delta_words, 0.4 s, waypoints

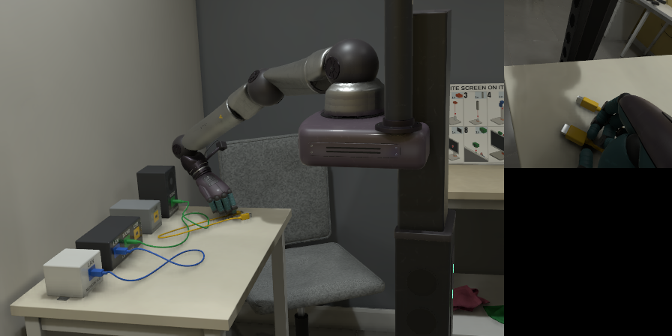R -98 612 1839, 25 96 14, 50 0 -86, 5, tips 17 32 106, 18 61 108, 6 43 75, -10 40 66, -21 39 60. Base. Camera 615, -1 25 97, 100 5 0

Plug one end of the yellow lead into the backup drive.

R left 2 down 6 near 3 tipaway 0 open 1t500500500i500501500m500500500r500501500l500500500
